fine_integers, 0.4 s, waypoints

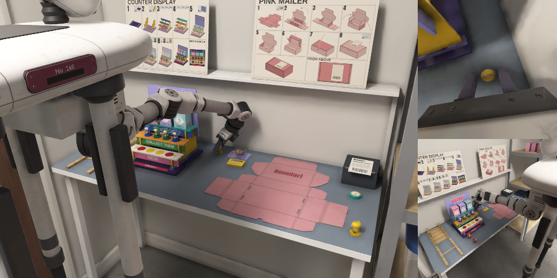R 916 -3 33, 5 53 -85, 100 -9 0, 45. Base. Camera -387 -659 737, 80 43 -41, 46 -89 -4
91617,-341,3330,-19971,-18265,-5796,4521,0,0,0

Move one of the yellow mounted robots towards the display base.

91538,-420,3378,-20113,-18139,-5826,3021,-21,-1,0
